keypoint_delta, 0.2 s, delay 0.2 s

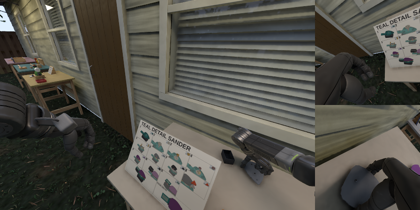R 507 598 414, 1 100 -1, 94 -2 -35, 85, tips 15 -3 125, 24 98 126, 6 96 125, -9 41 58, -21 40 52. L -224 291 266, 0 100 0, -17 0 -99, 19, tips 15 -30 124, 24 -63 125, 7 -64 125, -10 -41 66, -21 -39 60. Base. Camera 614, 0 46 89, 100 0 0

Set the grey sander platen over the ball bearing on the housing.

R500461501513500495486501505t500530501i499485502m500484499r499501498l500501499 L500500500500500495501500504t500500500i500499501m500500500r500500500l501500500 B500500500
